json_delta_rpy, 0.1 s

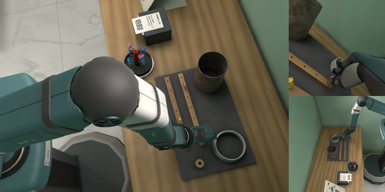R 581 -36 58, 11 -1 -99, 99 -10 11, 0, tips 15 42 124, 24 51 126, 6 55 125. Base. Camera 418 -187 945, 1 36 -93, 97 -22 -8

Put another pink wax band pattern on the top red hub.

{"arm": {"position": {"x": -0.1, "y": 0.1, "z": 2.1}}}
